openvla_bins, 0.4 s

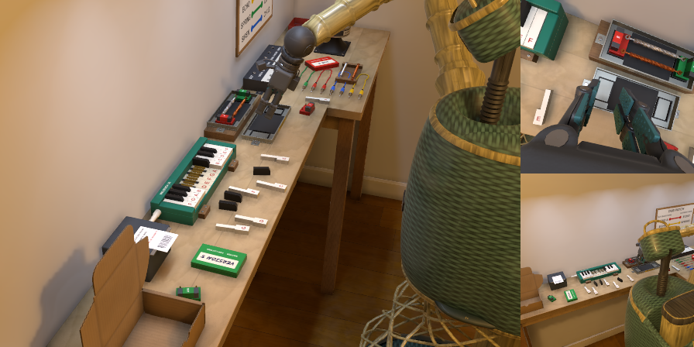R 21 -196 1911, -38 73 57, 24 -52 82, 36. Camera 973, 3 -84 -54

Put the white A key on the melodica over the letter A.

194 99 178 117 149 87 82
